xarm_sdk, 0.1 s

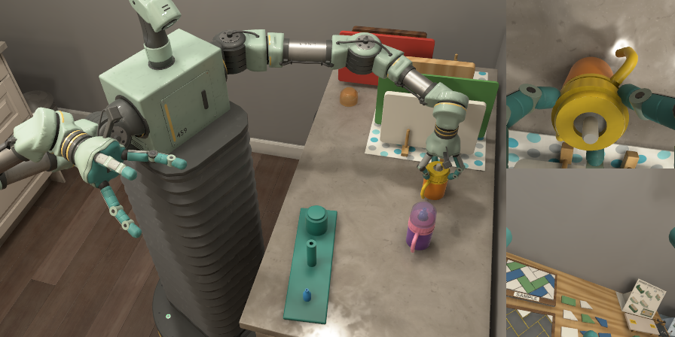R 436 -347 597, 98 16 -14, 18 -98 12, 142, tips 0 -82 147, 71 41 147, -71 41 147. L 597 452 97, 2 0 -100, -41 -91 0, 59, tips 0 35 145, 29 -21 145, -38 -16 145. Base. Camera 1033 -629 1259, -53 46 -71, 72 69 -9
right.set_servo_cartesian([436.4, -347.5, 597.2, 139.0, -79.4, 51.0])
right.set_gripper_position(850)
right.move_thumb(0.0, -81.8, 146.7)
right.move_index(70.7, 40.8, 146.7)
right.move_middle(-70.7, 40.8, 146.7)
left.set_servo_cartesian([596.6, 451.6, 97.4, -179.7, -0.9, -24.4])
left.set_gripper_position(353)
left.move_thumb(0.0, 35.0, 145.1)
left.move_index(29.4, -21.4, 144.9)
left.move_middle(-37.7, -16.2, 144.7)
base.move(0.0, 0.0, 0.0)

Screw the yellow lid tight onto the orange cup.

right.set_servo_cartesian([438.7, -345.7, 596.9, 138.7, -79.3, 51.2])
left.set_servo_cartesian([598.0, 453.4, 95.6, -179.7, -0.8, -24.4])
left.set_gripper_position(264)
left.move_thumb(0.0, 10.0, 136.3)
left.move_index(-0.8, -0.5, 130.1)
left.move_middle(0.5, 0.0, 130.2)
base.move(0.0, 0.1, 0.0)
